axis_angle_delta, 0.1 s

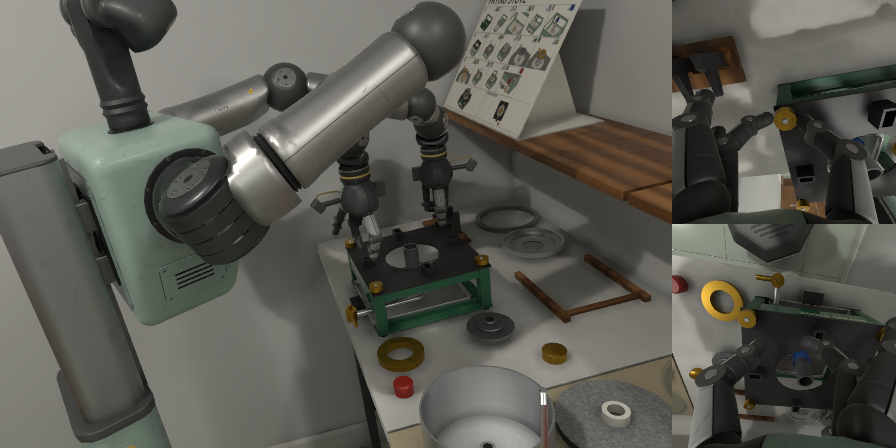R 420 -34 974, 0 0 -100, 19 98 0, 38, tips 0 -29 144, 23 102 129, 0 27 146, -23 100 131. L 690 36 926, 0 0 -100, -61 -80 0, 25, tips 0 23 145, 23 -81 144, 0 -19 147, -23 -78 145. Base. Camera -124 -856 1448, 47 80 -38, 81 -56 -17

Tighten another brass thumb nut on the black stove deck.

right position: 0.0 0.0 0.0; rotation: 0.93 -0.37 -0.02 0.1; gripper: 3.9; thumb: 0.0 0.0 0.0; index: 0.0 0.0 0.0; middle: 0.0 0.0 0.0; ring: 0.0 0.2 -0.2
left position: 0.0 0.0 2.1; rotation: -0.28 -0.02 -0.96 0.2; gripper: 2.6; thumb: 0.0 0.1 -0.1; index: 0.0 0.0 0.0; middle: 0.0 -0.2 -0.1; ring: 0.0 -0.1 0.0
base: 0.0 0.0 0.0
